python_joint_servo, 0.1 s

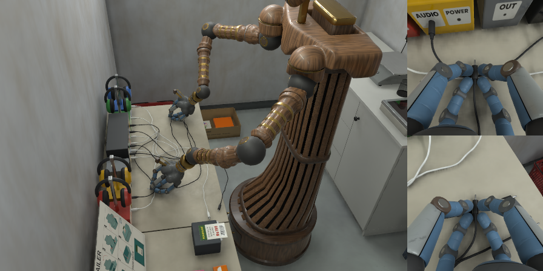R joints 55 82 -134 123 12 -78 -105, 630 -327 25, 64 -27 -72, -75 -45 -49, 17, tips 0 -18 179, 19 0 179, 1 19 179, -19 -1 179. L joints 51 85 -130 107 12 -44 -127, 766 265 25, 69 -8 -72, 42 -76 49, 19, tips 0 20 179, 18 0 180, 2 -18 178, -18 1 179. Torso joints 416. Base. Camera 723 1539 1381, -12 -76 -63, -99 15 1
right.servo_j([0.968, 1.438, -2.333, 2.155, 0.209, -1.354, -1.830])
right.gripper.move(0.017)
right.move_thumb(0.000, -0.018, 0.179)
right.move_index(0.019, 0.000, 0.179)
right.move_middle(0.001, 0.019, 0.179)
right.move_ring(-0.019, -0.001, 0.179)
left.servo_j([0.883, 1.491, -2.262, 1.862, 0.218, -0.763, -2.221])
left.gripper.move(0.019)
left.move_thumb(0.000, 0.020, 0.179)
left.move_index(0.018, 0.000, 0.180)
left.move_middle(0.002, -0.018, 0.178)
left.move_ring(-0.018, 0.001, 0.179)
torso.move(0.416)
base.move(0.000, 0.000, 0.000)

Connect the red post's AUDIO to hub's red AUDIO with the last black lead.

right.servo_j([0.966, 1.433, -2.338, 2.152, 0.203, -1.356, -1.827])
right.gripper.move(0.009)
right.move_thumb(0.000, -0.013, 0.179)
right.move_index(0.013, 0.000, 0.179)
right.move_middle(0.000, 0.014, 0.179)
right.move_ring(-0.015, 0.000, 0.179)
left.servo_j([0.883, 1.484, -2.264, 1.859, 0.211, -0.762, -2.219])
left.gripper.move(0.012)
left.move_thumb(0.000, 0.016, 0.179)
left.move_index(0.012, 0.000, 0.179)
left.move_middle(0.000, -0.014, 0.178)
left.move_ring(-0.013, 0.000, 0.179)
